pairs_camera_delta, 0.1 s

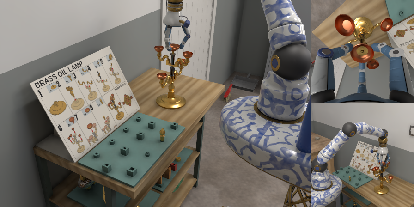R 76 -242 1319, -1 87 50, -100 -2 1, 48, tips 0 -32 146, 27 16 146, -28 16 146. Base. Camera 712, 1 -87 -49

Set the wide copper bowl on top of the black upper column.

position x=+0 y=+5 z=+3 rotation rx=+0.0 ry=+0.0 rz=+0.1 grip=-15 thumb thumb_x=+0 thumb_y=+10 thumb_z=-3 index index_x=-12 index_y=-6 index_z=-4 middle middle_x=+12 middle_y=-8 middle_z=-5 | base forward=+0 left=+0 turn_left=+0.0
